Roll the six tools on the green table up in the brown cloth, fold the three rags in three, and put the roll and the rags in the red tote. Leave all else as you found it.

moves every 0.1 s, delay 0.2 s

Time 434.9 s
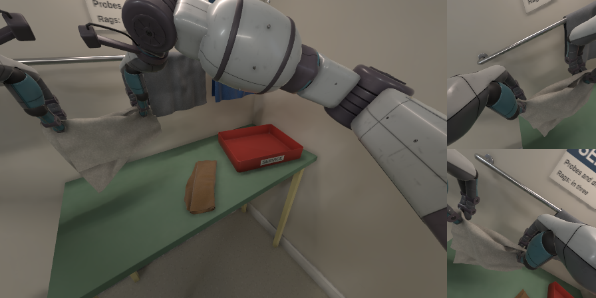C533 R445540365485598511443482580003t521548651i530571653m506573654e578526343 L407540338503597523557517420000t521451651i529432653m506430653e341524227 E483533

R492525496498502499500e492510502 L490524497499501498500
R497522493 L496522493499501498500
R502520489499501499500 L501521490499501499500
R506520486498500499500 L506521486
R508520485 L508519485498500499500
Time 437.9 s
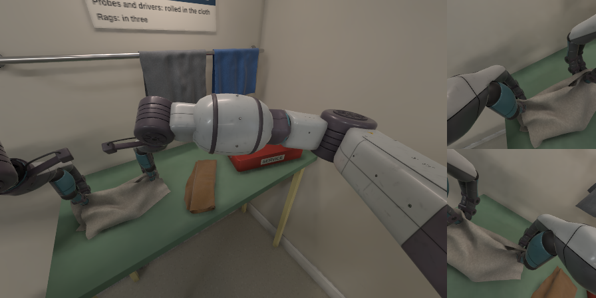C533 R442592357496600497444500583003t521548651i530571653m506573654e574549344 L404592331513599508556500417000t521451651i529432653m506430653e338542215 E483533

R493510510 L493510510
R494508508 L494508509
R496506506 L496506507
R498503504 L497503504
R499502502
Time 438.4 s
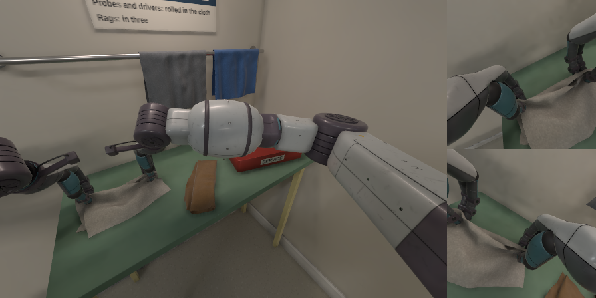C533 R438597363496600497444500583003t521548651i530571653m506573654e571552344 L400597336513599508556499417000t521451651i529432653m506430653e338544217 E483533

hold
L500500500
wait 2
Rt501503500
Rt501499500i500502500m500502500 Lt501502500i500499500m500497500
Rt500491501i500508501m500507500 Lt500510501i501491501m500492500
Rt500486502i500512502m499510501 Lt500516502i501486501m500488501
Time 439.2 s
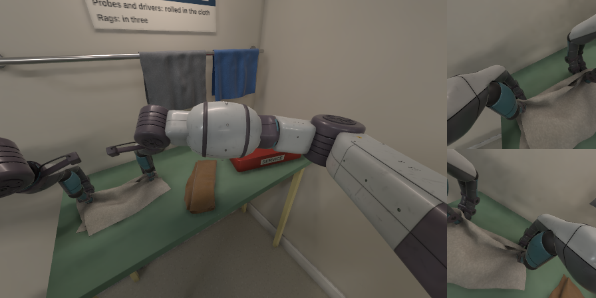C533 R438598364496600497444500583003t521548651i530571653m506573654e571552344 L400598337513599508556500417000t521451651i529432653m506430653e338544217 E483533

Rt499487502i500510501
Rt500493501i500505500
Rt500497500
hold
hold
